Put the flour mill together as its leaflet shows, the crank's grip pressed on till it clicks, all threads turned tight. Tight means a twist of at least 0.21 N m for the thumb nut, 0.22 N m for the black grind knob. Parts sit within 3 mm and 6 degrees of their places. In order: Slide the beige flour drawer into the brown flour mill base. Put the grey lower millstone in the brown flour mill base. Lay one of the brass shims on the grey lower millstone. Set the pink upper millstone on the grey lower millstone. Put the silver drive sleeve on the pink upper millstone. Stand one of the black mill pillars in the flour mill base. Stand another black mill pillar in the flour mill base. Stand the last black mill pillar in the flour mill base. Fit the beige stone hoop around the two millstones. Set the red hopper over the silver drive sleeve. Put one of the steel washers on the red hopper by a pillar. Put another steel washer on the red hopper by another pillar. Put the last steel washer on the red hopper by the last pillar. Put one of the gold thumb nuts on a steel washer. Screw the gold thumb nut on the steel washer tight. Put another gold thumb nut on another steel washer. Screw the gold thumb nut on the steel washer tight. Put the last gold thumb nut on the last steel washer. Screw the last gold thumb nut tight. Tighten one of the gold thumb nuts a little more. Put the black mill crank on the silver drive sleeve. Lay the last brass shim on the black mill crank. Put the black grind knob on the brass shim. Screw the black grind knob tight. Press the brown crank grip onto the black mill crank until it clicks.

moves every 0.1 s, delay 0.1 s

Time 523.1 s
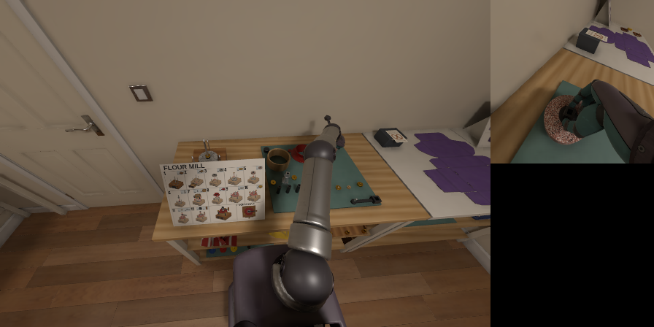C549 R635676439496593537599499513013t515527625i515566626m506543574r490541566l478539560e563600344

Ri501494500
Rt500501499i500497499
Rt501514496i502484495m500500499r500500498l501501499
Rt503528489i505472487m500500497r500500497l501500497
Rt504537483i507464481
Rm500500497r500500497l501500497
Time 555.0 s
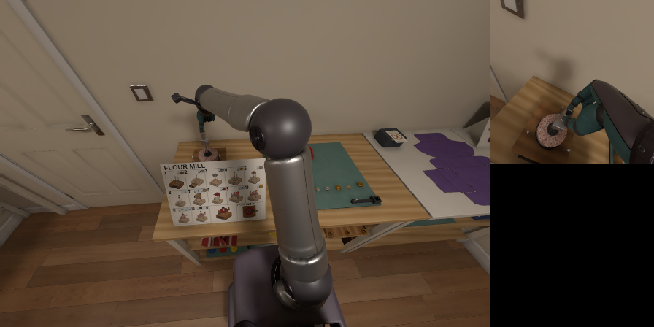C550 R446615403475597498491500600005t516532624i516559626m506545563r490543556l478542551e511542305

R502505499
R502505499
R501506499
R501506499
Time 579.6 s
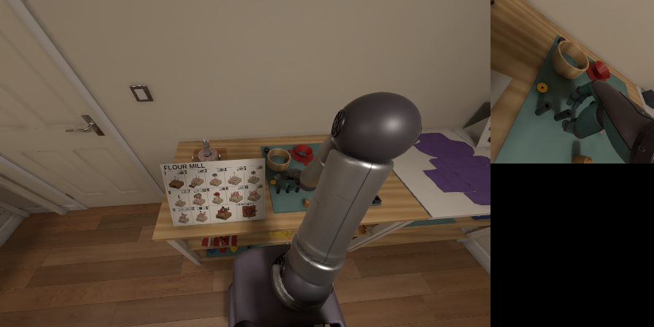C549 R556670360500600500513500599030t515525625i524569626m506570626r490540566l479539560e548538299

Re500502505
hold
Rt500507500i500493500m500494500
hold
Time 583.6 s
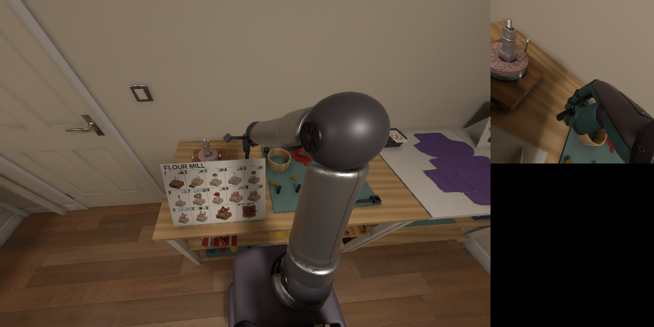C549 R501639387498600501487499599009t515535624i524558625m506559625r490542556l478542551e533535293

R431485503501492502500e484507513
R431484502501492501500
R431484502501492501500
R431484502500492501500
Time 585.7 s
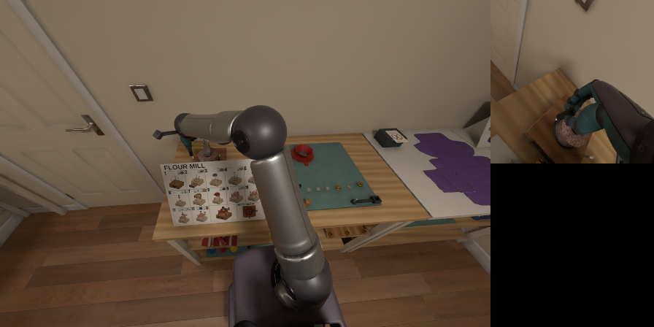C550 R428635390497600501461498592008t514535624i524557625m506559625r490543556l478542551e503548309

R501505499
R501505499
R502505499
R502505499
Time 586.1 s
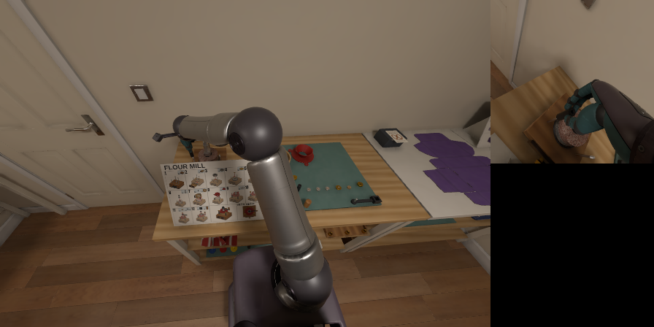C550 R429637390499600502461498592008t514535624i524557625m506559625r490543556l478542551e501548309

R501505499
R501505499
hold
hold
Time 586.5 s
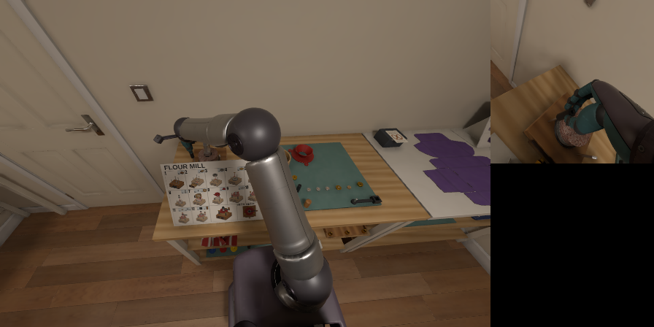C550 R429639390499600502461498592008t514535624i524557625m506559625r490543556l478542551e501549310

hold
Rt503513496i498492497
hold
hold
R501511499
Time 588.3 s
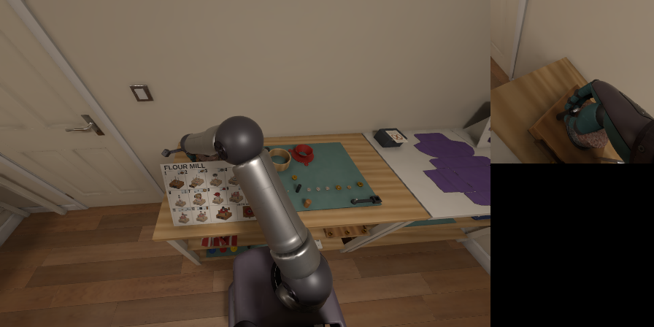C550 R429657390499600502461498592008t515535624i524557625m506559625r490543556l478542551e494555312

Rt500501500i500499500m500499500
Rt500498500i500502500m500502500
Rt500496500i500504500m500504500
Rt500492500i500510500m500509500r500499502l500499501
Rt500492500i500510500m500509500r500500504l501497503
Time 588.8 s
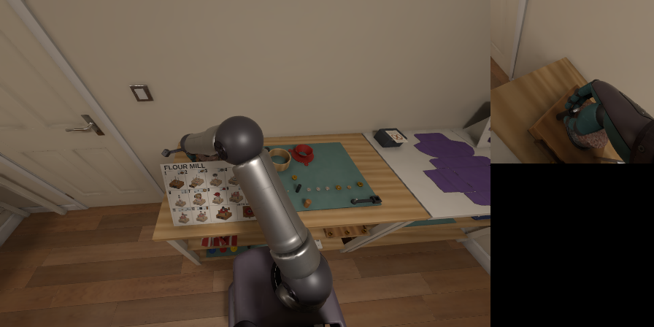C550 R429657390499600502461498592017t515530624i524562626m506564625r490543556l478541551e494555312

Rt500495500i499506500m500504500r500499505l500498505
Rr500499503
Rr500497504l500500502
Rr500498504l501500502
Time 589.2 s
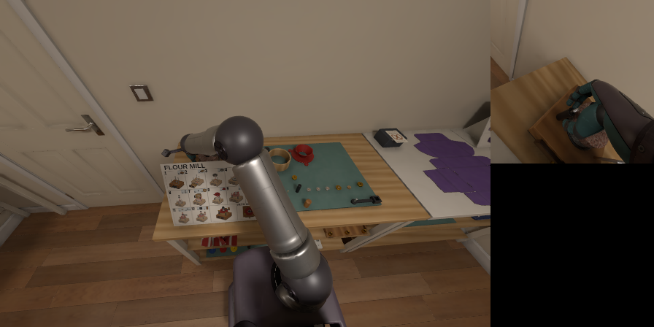C550 R429657390499600502461498592028t515525624i524568626m506568625r490542561l478539555e494555312

R501491499r500499505
R501477499r500500502e511492499
R501460499r500500502l500500502e517487496
R502448499e521484494
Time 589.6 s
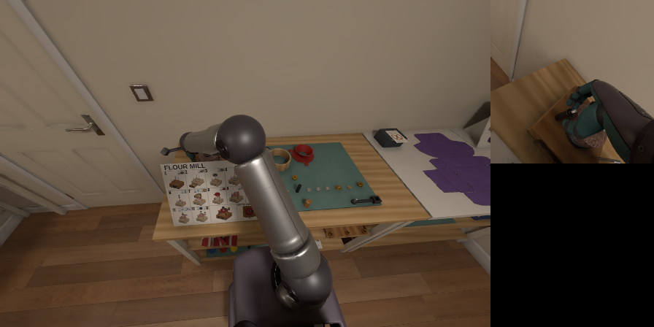C550 R429653390499600502461498592027t515525624i523568626m506568625r490540565l479539557e495554312

R501441499l500500502e521483492
R501438499e520484491
R507439498500501500500t500499500i500501500m501502500e520483489
R517442498500502500500
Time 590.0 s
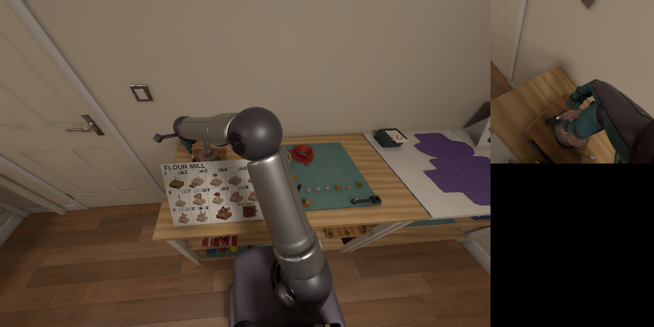C550 R429635390499600502461497592027t515525624i523568626m506568625r490540566l479539559e501548310

R532455497500503500500
R548474497500505500500
R561494497500506500500
R568509497500507500500
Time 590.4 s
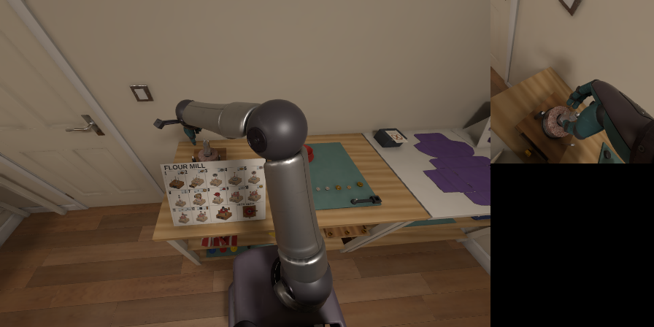C550 R442622390499600502465497594030t515524624i524569626m507570625r490540566l479539559e512541303

R571516496499507499500
R572519496499508499500
R572520496499508500500
R572521496500508500500
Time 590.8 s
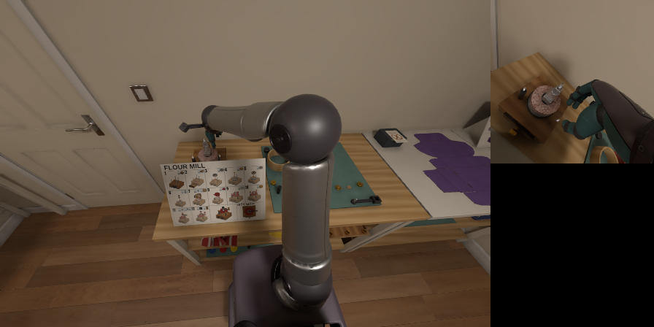C549 R467628389500600502473498596030t515524624i524569626m507570625r490540566l479539559e523538298

R571521496500508500500
R571521496500507500500
R571520496500508500500
R571520496500507500500
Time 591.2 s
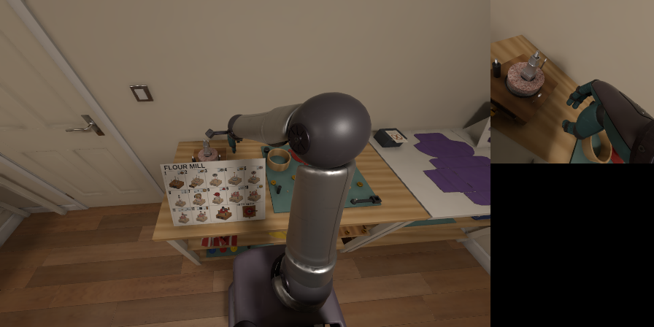C549 R490635388499600502481498598030t515524624i524569626m507570625r490540566l479539559e530535294

R571520495500508499500
R571521495499508499500
R571521492499508500500
R570521488499507500500
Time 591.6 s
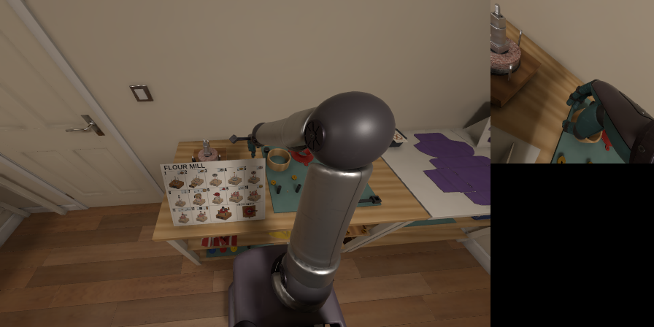C549 R515642387500600501491499600030t515524624i524569626m507570625r490540566l479539559e537535293

R569521483500507500500
R567520478500507500500
R565520473500508500500
R563520469500508500500
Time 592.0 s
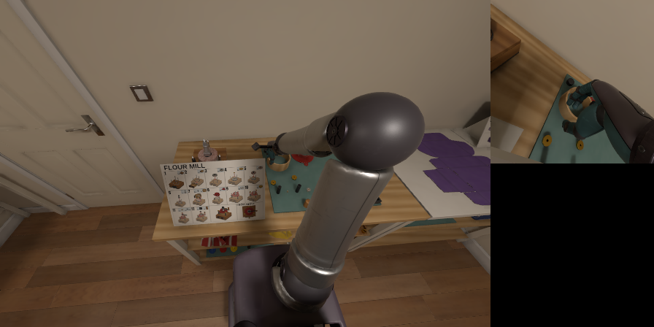C549 R535649382500600501498499600030t515524624i524569626m507570625r490540566l479539559e543535292

R561520465500508500500
R560520461500507500500
R557520460500507500500
R554521461499506500500
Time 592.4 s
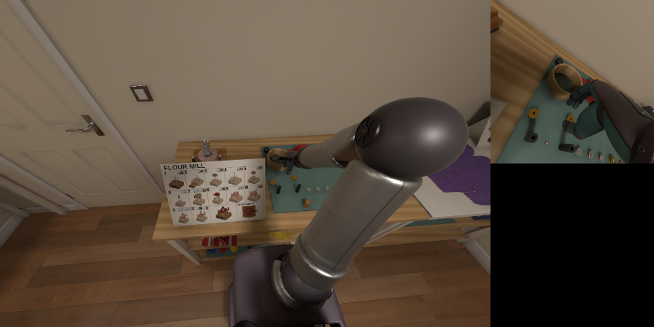C549 R554655371500600501506499600030t515524624i524569626m507570625r490540566l479539559e552535289

R544523467499505499500
R530525477
R516521488500502499500
R507514495
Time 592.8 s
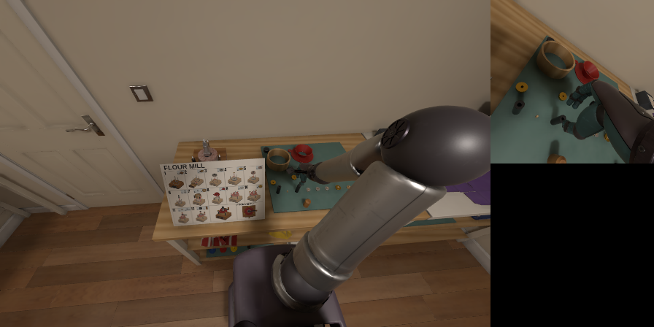C549 R568664361500600500512500599030t515524624i524569626m507570625r490540566l479539559e561537289

hold
R501501498
hold
hold
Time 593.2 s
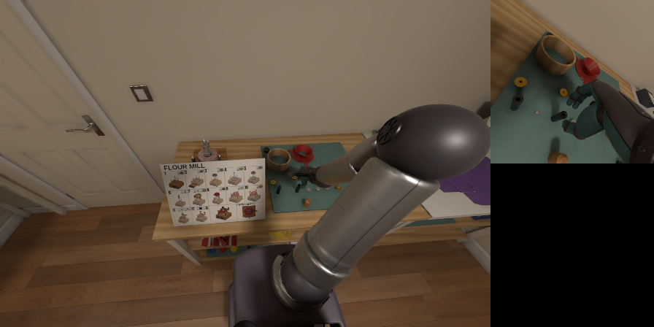C549 R569666361501600500512500599030t515524624i524569626m507570625r490540566l479539559e562537290

R499505499500500501500
R499511499
R499515499e500507518
R500516500
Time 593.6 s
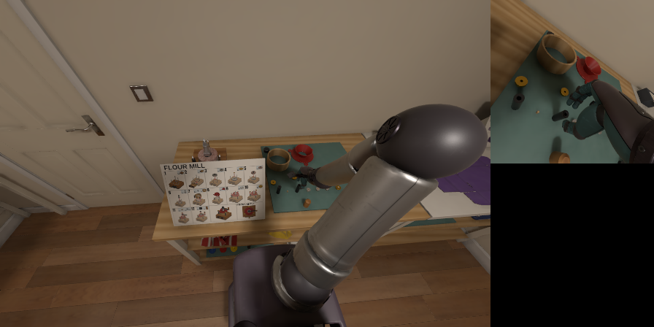C549 R569667361500600500512500599030t515524624i524569626m507570625r490540566l479539559e562538291

R499514499
R500511499
R500507499
hold
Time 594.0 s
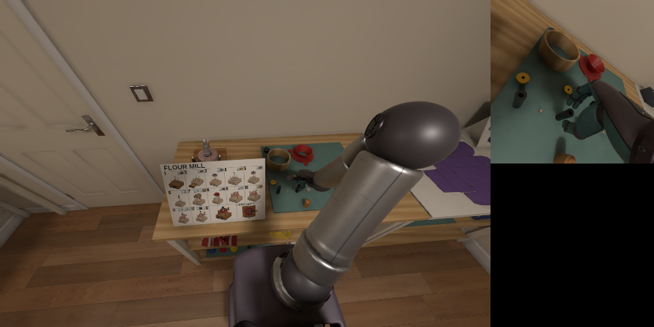C549 R569672361500600500512500599030t515524624i524569626m507570625r490540566l479539559e562540297

hold
Rt500505500i500494500m500495500
hold
Rt500505500i500494500m500495500
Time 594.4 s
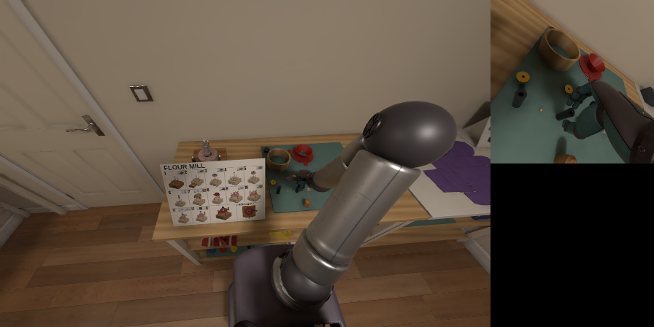C549 R569673361500600500512500599025t515526624i524566626m507567625r490540566l479539559e562541298

Rt500504500i500494500m500495500
Rt500504500i500494500m500495500
Rt500504500i500494500m500495500
Rt500504500i500494500m500495500
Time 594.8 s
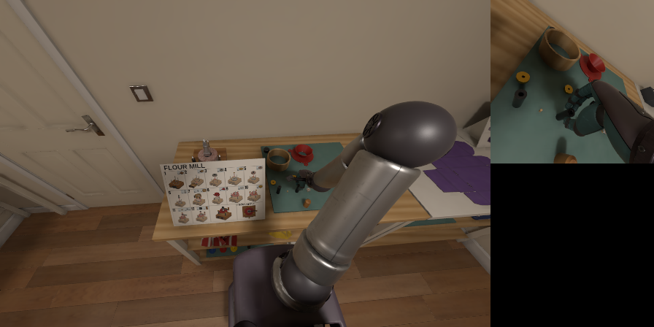C549 R569673361500600500512500599014t515532624i524559626m507561625r490540566l479539559e562541298

Rt500499500i500499500m500495500
Rt501504499i499497499m499498499r500500499
Rt501511497i499495498m499497498r500500498l500500498
R500499499t501513496i499495498r500500497
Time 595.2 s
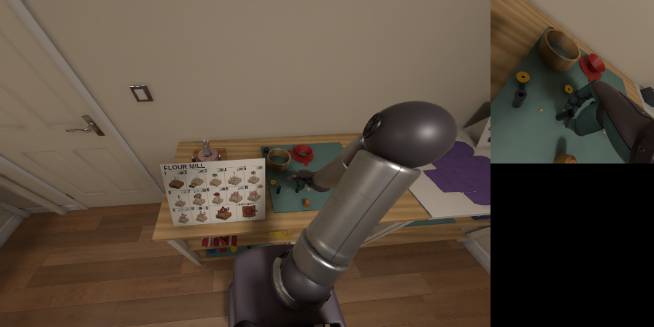C549 R569673361500600500512500599011t515532625i524557626m506559625r490540566l479539559e562541298

R500494499t501511497m500497498r500500497l501500497
R500489499t502511497i499493498m500495498r500500497
R500484499r500500497l501501498
R500484498r500500497l500500498
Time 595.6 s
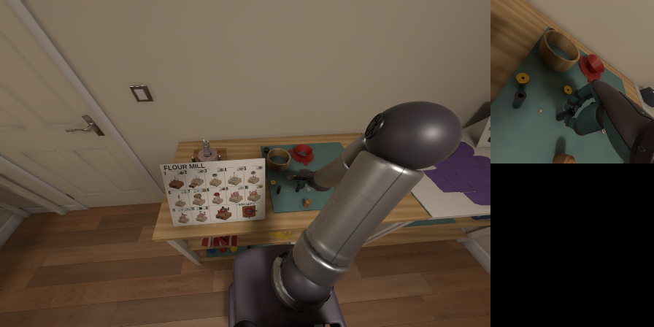C549 R569671361500600500512500599009t514534624i524557626m506559625r490540562l479539556e562540296

R500488499t502511497i498493497r500500497l500500498
Rm500495498r500500497l500500498
Ri498493497l500501498
Rt502512497r500501498l500501498
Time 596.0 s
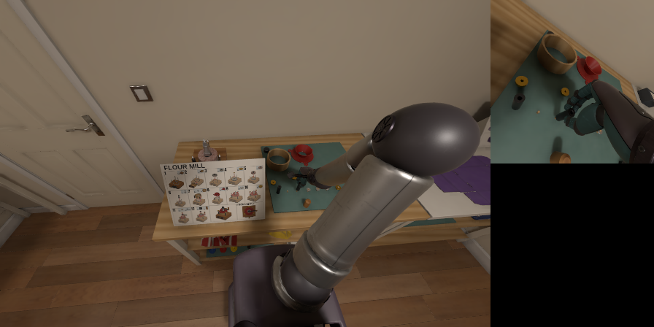C549 R569667361500600500512500599009t514534624i524556626m506558625r491540559l479540554e561538292

Rt502512496l500501498
hold
Rr499501499l500501499
hold
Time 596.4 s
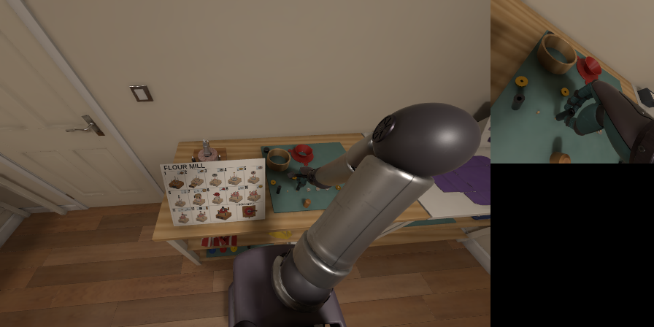C549 R569667361500600500512500599009t514534624i524556626m506558625r491541557l479541552e561538292

R499500499
Rr500501499
hold
hold
hold
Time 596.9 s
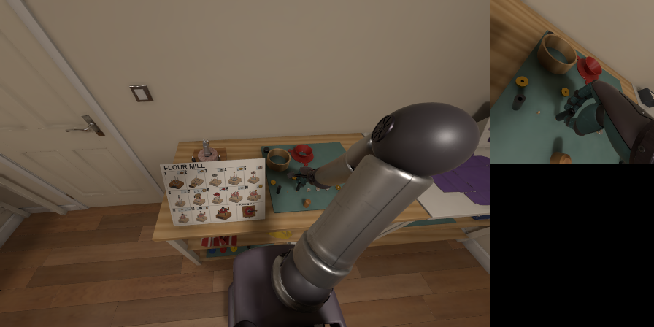C549 R568667361500600500512500599009t514534624i524556626m506558625r490542556l478542551e561538292

R498487500
R494476503
R485466508
R474465515500499500500
R461470523500498500500
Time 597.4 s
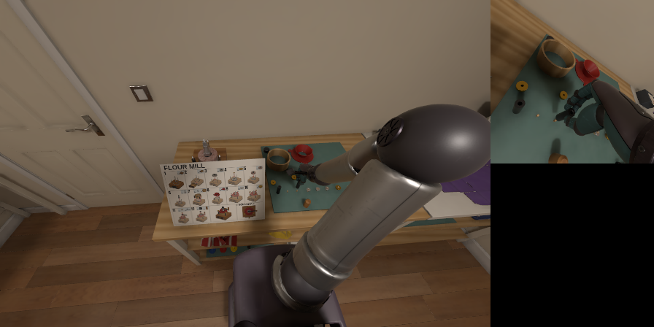C549 R567662362500600500512500599009t514534624i524556626m506558625r490542556l478542551e559536287

R451477529500497500500
R445482533501497500500
R443485534501497500500
R442485534501497500500
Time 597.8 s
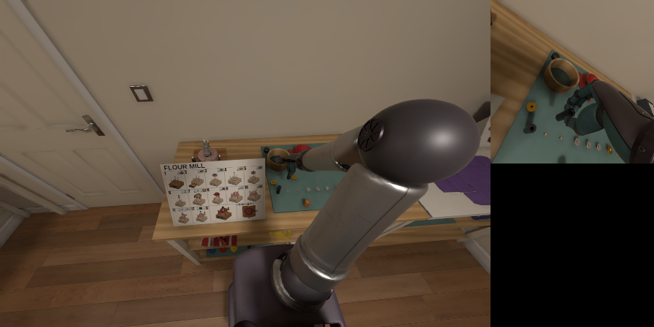C549 R553653371500600500510500600009t514534624i524556626m506558625r490542556l478542551e549534287

R442485534501497500500
R442485533501497500500t503512497i498492497r500501499
R441485532501497500500
R440485529501496500500
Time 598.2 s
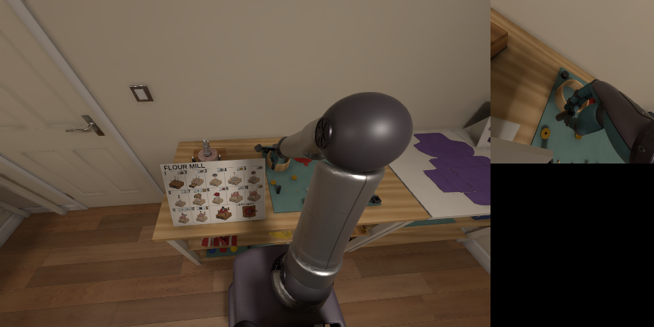C549 R534649382500600501507499600009t514534624i524556626m506558625r490542556l478542551e537534292

R439485526
R438485522501497500500e477507510
R437485519501497500500e477507509
R436485514501496500500t503513496i498491497m500494498
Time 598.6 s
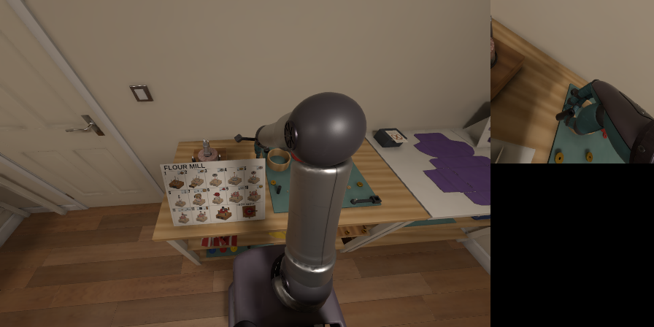C549 R515644391500600502503498600009t515534624i524556626m506558625r490543556l478542551e528536295

R435485510t503514496
R434486505501497501500
R434486502501497501500t503514495
R438487498501497501500m499494497
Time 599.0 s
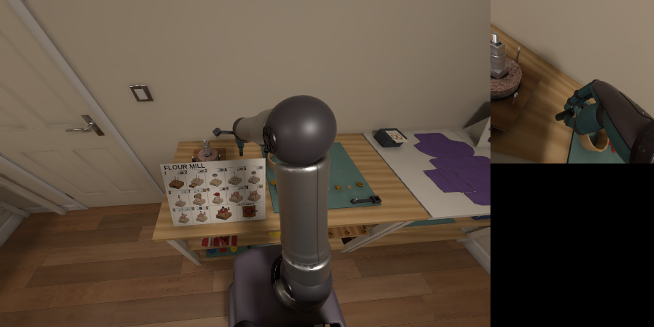C549 R493640395500600502500498600008t515534624i525556626m507558625r490543556l478542551e520538297

R443487495501497500500
R454490494
R464492494500498500500
R479495496i497490496
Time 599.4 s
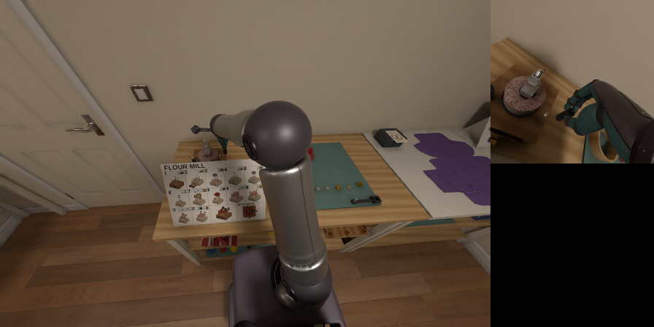C549 R474636394500600503496497600008t515534624i525556626m506558625r490543556l478542551e513540297

R490497497
hold
hold
hold
